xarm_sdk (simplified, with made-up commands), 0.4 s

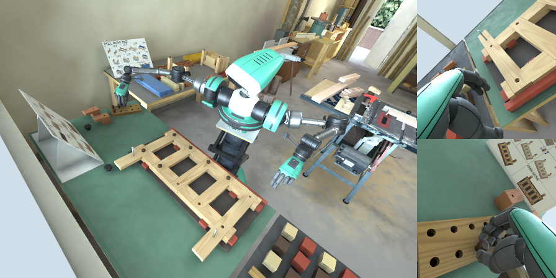R 331 -729 47, 1 -1 -100, 96 28 0, 13, tips 15 34 124, 24 62 125, 6 61 125, -10 40 61, -21 40 55. L 459 345 168, 1 1 -100, -96 28 -1, 67, tips 15 -6 124, 24 -88 125, 6 -88 125, -10 -40 66, -22 -39 60. Base. Camera 1159 236 849, -71 -27 -65, -47 87 16
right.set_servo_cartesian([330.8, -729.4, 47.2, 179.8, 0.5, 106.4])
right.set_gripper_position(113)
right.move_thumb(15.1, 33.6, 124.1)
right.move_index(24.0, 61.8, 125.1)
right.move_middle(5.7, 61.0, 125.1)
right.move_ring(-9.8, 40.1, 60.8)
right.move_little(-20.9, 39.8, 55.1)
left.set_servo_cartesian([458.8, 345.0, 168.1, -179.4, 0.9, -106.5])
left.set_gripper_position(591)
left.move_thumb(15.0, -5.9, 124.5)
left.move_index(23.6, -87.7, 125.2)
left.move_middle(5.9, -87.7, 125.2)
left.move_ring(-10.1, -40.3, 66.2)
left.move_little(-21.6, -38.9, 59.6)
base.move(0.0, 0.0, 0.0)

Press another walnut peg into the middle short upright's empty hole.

right.set_servo_cartesian([330.9, -729.4, 49.9, 179.8, 0.5, 106.4])
right.set_gripper_position(2)
right.move_thumb(16.2, 47.4, 119.8)
right.move_index(22.9, 55.2, 122.6)
right.move_middle(5.5, 54.4, 122.3)
right.move_ring(-9.8, 41.1, 57.8)
right.move_little(-21.2, 40.4, 52.0)
left.set_servo_cartesian([458.6, 345.1, 168.2, -179.4, 0.8, -106.6])
left.set_gripper_position(594)
left.move_thumb(15.0, -6.2, 124.5)
left.move_index(23.6, -88.2, 125.2)
left.move_middle(5.9, -87.8, 125.2)
left.move_little(-21.4, -38.8, 59.6)
